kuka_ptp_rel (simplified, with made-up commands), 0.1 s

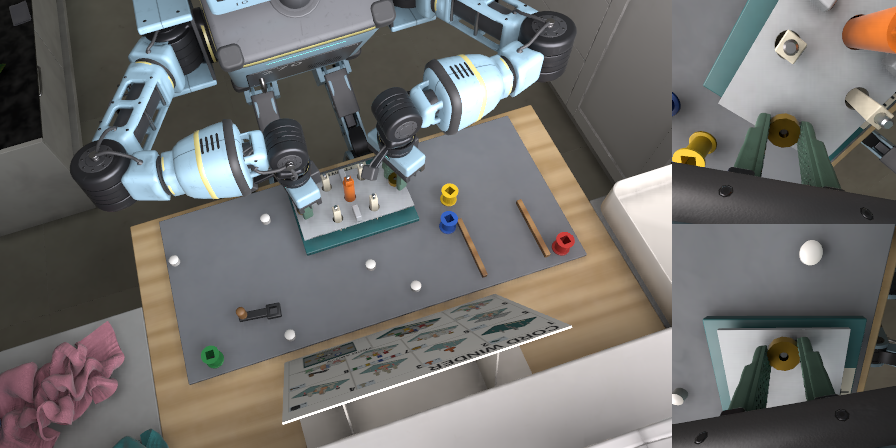R joints 133 33 -89 118 96 -91 163, 444 -103 61, 1 1 -100, -98 -21 -1, 27. L joints 132 31 -89 116 -83 92 -163, 446 93 61, 0 0 -100, -93 -38 0, 27. Torso joints 250. Base. Camera 1017 -133 1062, -45 7 -89, 30 95 -8

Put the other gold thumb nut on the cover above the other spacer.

R: PTP_REL {A1 -0.09, A2 0.00, A3 0.10, A4 0.00, A5 -0.05, A6 -0.07, A7 -1.49}
R: GRIP(0.3)
L: PTP_REL {A1 0.02, A2 0.00, A3 -0.03, A4 0.01, A5 0.00, A6 -0.02, A7 1.50}
L: GRIP(0.0)
